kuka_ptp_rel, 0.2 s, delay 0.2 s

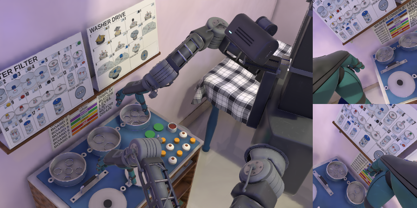R joints 106 19 -94 99 -112 83 -98, 544 31 443, 0 0 -100, 100 0 0, 96, tips 15 -12 123, 21 106 124, 4 106 125, -13 107 122. L joints 51 77 -39 129 69 -78 38, 469 301 406, -3 2 -100, -99 16 3, 96, tips 15 12 123, 21 -106 124, 4 -106 125, -13 -107 122. Torso joints 456. Base. Camera 156 933 1390, 23 -69 -68, -93 -37 7

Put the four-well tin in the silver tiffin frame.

R: PTP_REL {A1 -0.07, A2 -0.01, A3 -0.05, A4 0.04, A5 -0.07, A6 -0.04, A7 0.08}
L: PTP_REL {A1 -0.68, A2 -2.53, A3 0.70, A4 -0.02, A5 -1.87, A6 -1.53, A7 0.73}
